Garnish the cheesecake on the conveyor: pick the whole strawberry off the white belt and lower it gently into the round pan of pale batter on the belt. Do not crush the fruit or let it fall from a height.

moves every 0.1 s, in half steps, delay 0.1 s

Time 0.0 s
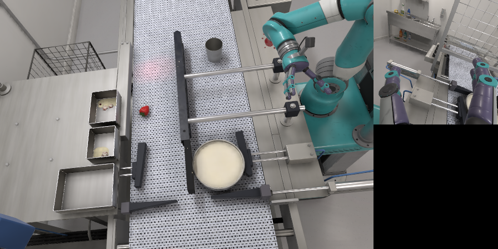C562 R563663356523507403409465476106t500437622i510562623m490562623e605628393

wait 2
R500498500
R500496500
R500492500e500492500
R500492500e498488500
R500492500e498488500
R500494500e500492500
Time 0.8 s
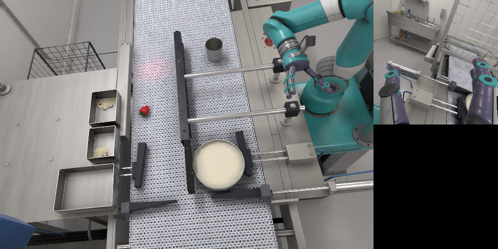C562 R563662356523507403409465476106t500437622i510562623m490562623e605627393

R500494500e500494500
R500494500e500496500
hold
hold
R485502505504504499500t500501500i500499500m500499500
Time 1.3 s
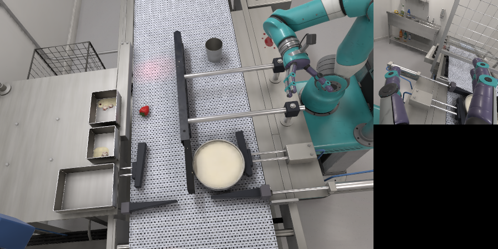C562 R563660356523507403409465476106t500437622i510562623m490562623e605625393

R467504510507510496500t500504501i500497501m500497501
R444506515511516496500t500516505i500488504m500488504
R427510521515522495500t500504500i500496500m500496500
R411512526519528494500
R403514527523530491500t500499497i500498498m500498498
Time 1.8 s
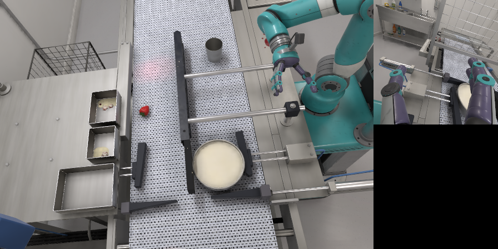C562 R552662359514514402406470483094t500446625i510555626m490555626e600625395

R401514526523530491500t500500498i500499498m500499498
R399516526523532493500t500503499i500498499m500498499
R399516528523532493500t500504499i500497499m500497499
R401518528523532493500t500504500i500495500m500495500
R399520526523534493500t500503500i500495500m500495500
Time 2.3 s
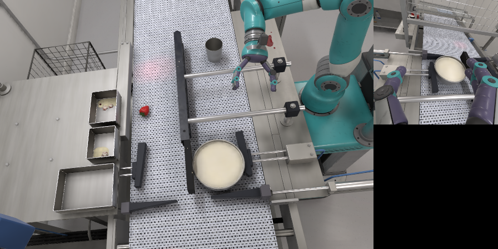C562 R526666366491534406402478502092t500447622i510553623m490553623e590626398

R399520526523534493500t500507500i500495500m500495500
R401520526523532493500t500508500i500495500m500495500
R401524526523532493500t500509500i500495500m500495500
R401526526523532493500t500506500i500495500m500495500
R401528526523532493500t500503500i500495500m500495500
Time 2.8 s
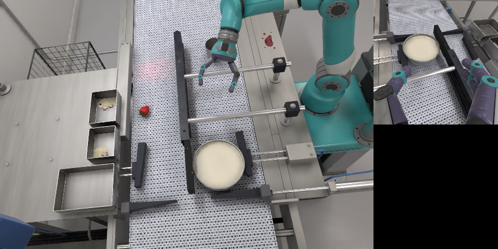C562 R499672373470553421405483524075t500456622i510545623m490545623e578628401

R403530525523532493500t500505500i500495500m500495500
R403532525523532493500t500507500i500495500m500495500
R403534523524532495500i500495500m500495500
R403538523524532495500t500499500i500495500m500495500
R405540523523532493500t500499500i500495500m500495500
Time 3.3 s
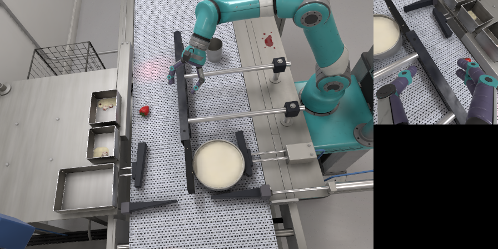C562 R473681380456570444413482546060t500464622i510538623m490538623e563634401

R409542522523532493500t500501500
R416542520522528496500t500503500i500497500m500497500
R428540516520524496500t500510499i500492499m500492499
R447532512514518497500t500501500i500499500m500499500
R465522509510514500500i500501500m500501500
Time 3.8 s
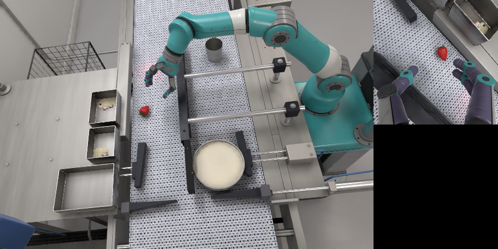C562 R451692386450581470425477562051t500467622i510532623m490532623e545648399

R484510503506508501500
hold
R498500500
hold
hold
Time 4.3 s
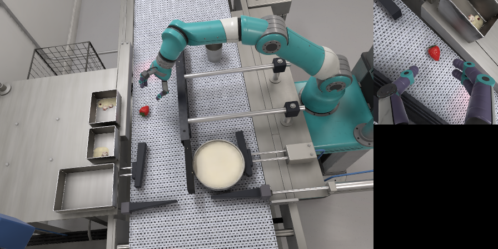C562 R446695387449583477429475566052t500466622i510533623m490533623e541652397

R492514500498498500500
R481532498496498501500
R471554496492498502500
R468566492493496504500
R469570490493496504500
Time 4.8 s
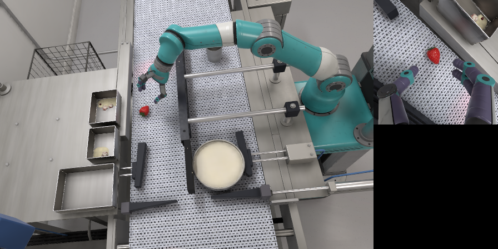C562 R443701386449582474428476565053t500466622i510533623m490533623e538657398

R473568487494496503500
R479554488496498501500
R486538491
R491526494
R491522498
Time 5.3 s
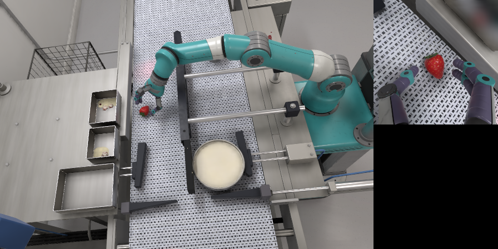C562 R437716383449580469427478565053t500466622i510533623m490533623e531667398

R494514499
hold
hold
Rt500504500i500496500m500496500
Rt500512500i500488500m500488500
Rt500512500
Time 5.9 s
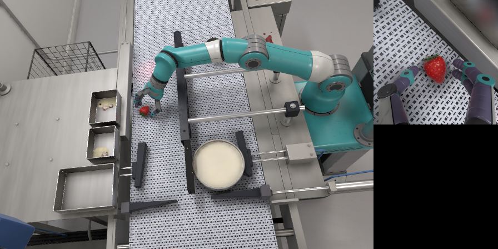C562 R436719383449580469427478565052t500466622i510532623m490532623e530669398

Rt500511500i500489500m500489500
Rt500502500i500499500m500499500
Rt500502500i500498500m500499500
Rm500498500
Rm500498500
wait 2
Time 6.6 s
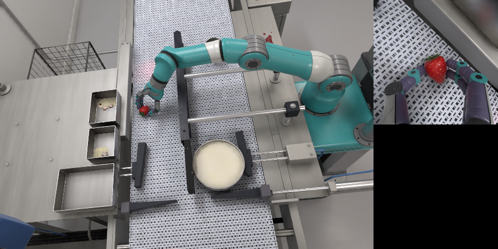C562 R435720383449580469427478565030t500477623i510522623m490521623e530669398

R500486498t500503499
R502472498
R502452500
R500440500
R498440500
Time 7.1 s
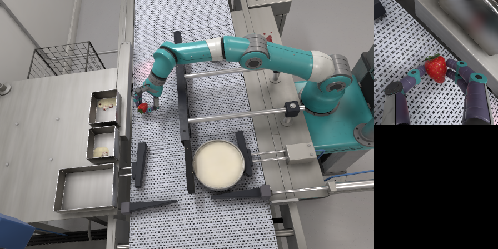C562 R436712383448580469427478565030t500478622i510522623m490522623e531668398

R496448501
R498456500e480558502
R502474502e488542500
Re498514500
hold
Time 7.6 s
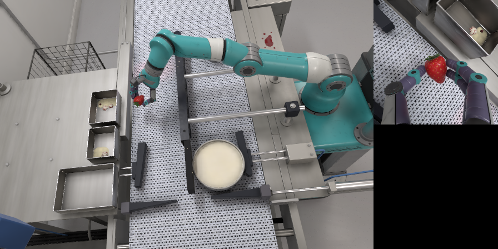C562 R436701383448580469427478565030t500478622i510522623m490522623e527677398

hold
R507490493e524444495
R519480484502498500500e537408491
R539466472504498499500e548400483
R551460459506496497500
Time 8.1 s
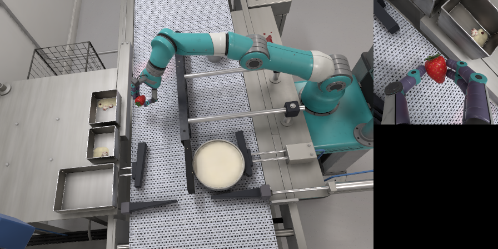C562 R438699381449580470426477564030t500478622i510522623m490522623e531668397

R565460446507494496500
R572462441507494495500
R576470438507494495500
R575480434507494495500
R576488432507494495500
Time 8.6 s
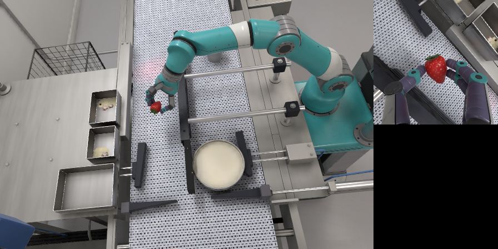C562 R456689366452583472423476559030t500478622i510522623m490522623e546646390

R578494432507494495500
R576498432507494495500
R576502432507494493500
R576502430507494493500
R576502430505494495500
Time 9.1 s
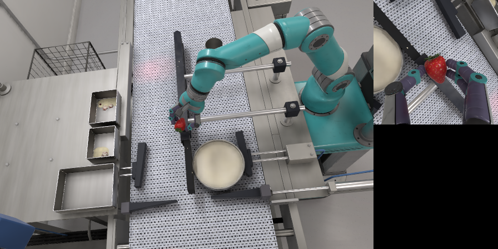C562 R476689348457587475419476554030t500478622i510522623m490522623e561636384

R574506430505494495500
R574512432507494495500
R571526435507494495500
R564542441505494495500
R548558454505494495500
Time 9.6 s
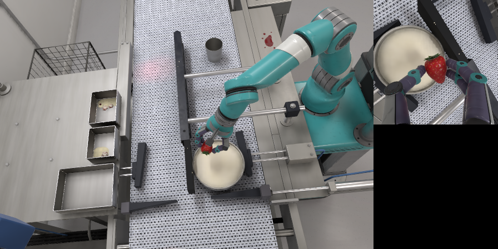C562 R495693330462590479416475548030t500478622i510522623m490522623e571632379

R531566471
R516558487502498498500
R506542497
R500530500
R500524500
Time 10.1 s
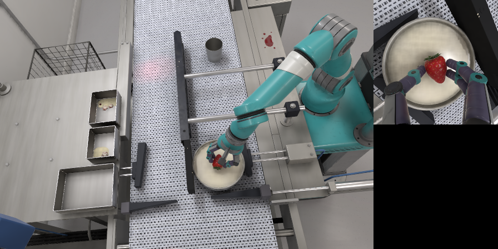C562 R501707325464591480414476545030t500478622i510522623m490522623e571633374

R500522500
R500522500
R500520500
R500520502
R500514502
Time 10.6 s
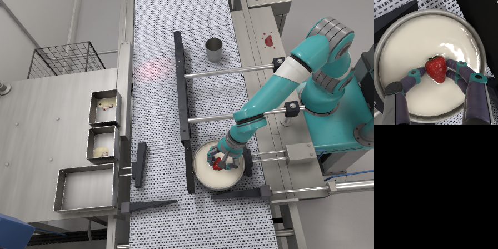C562 R501713325464591480414476545030t500478622i510522623m490522623e570634373

hold
hold
hold
hold
hold
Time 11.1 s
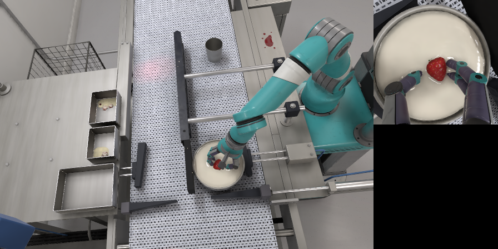C562 R501714325464591480414476545030t500478622i510522623m490522623e569635373

hold
hold
hold
hold
hold
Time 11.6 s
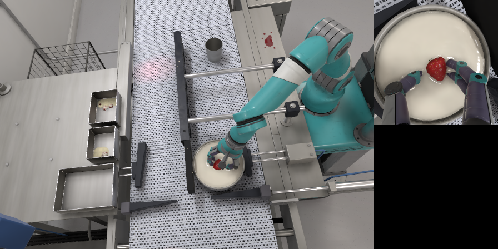C562 R501714325464591480414476545030t500478622i510522623m490522623e569635373

Rt500501500i500499500m500499500
Rt500497500i500502500m500503500
Rt500493500i500506500m500507500
Rt500493500i500507500m500507500
hold
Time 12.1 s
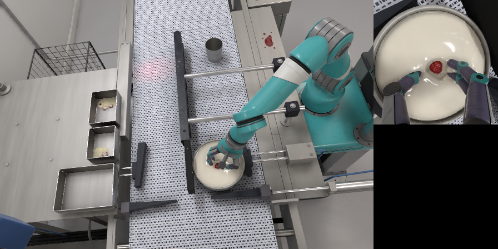C562 R501714325464591480414476545037t500474622i510525623m490525623e569635373

Rt500497500
hold
hold
R500494500
R500484500
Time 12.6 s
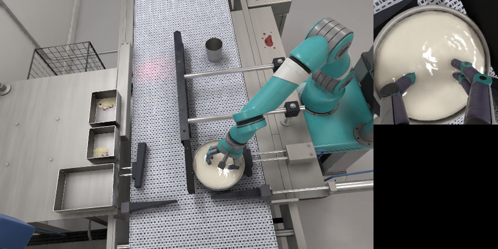C562 R501714325464591480414476545045t500470622i510529623m490529623e569635373

R500476500
R500474500
R500474500
R500472500
R500462500
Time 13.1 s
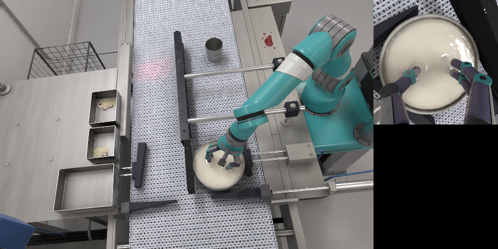C562 R501708325464591480414476545045t500470622i510529623m490529623e571634374

R502448502
R505434503
R509422506
R514420507
R516422509
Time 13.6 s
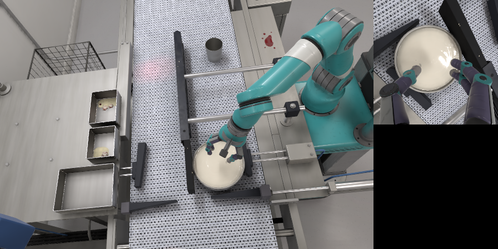C562 R503691326464591480414476545045t500470622i510529623m490529623e574631377

R512438508
R509458504
R505476503
R502490502
hold
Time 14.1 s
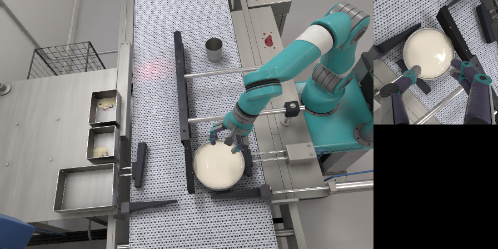C562 R506679327464591480414476545045t500470622i510529623m490529623e578630379

hold
hold
hold
hold
hold
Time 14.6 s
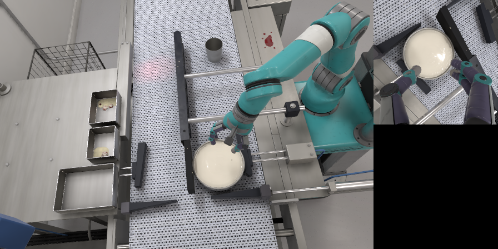C562 R505679327464591480414476545045t500470622i510529623m490529623e578630379

hold
hold
hold
hold
hold
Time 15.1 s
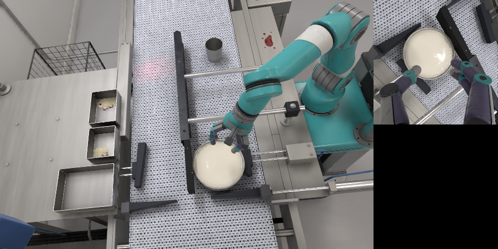C562 R505679327464591480414476545045t500470622i510529623m490529623e578630379

hold
hold
hold
hold
hold
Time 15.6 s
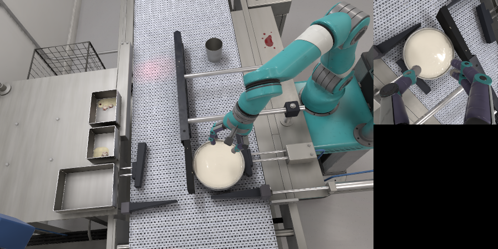C562 R505679327464591480414476545045t500470622i510529623m490529623e578630379

hold
hold
hold
hold
hold
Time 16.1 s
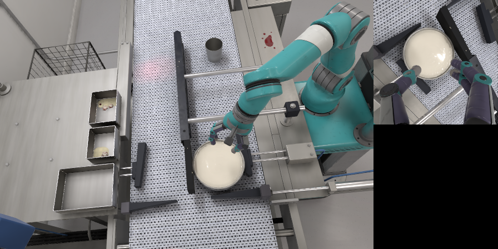C562 R505679327464591480414476545045t500470622i510529623m490529623e578630379

done
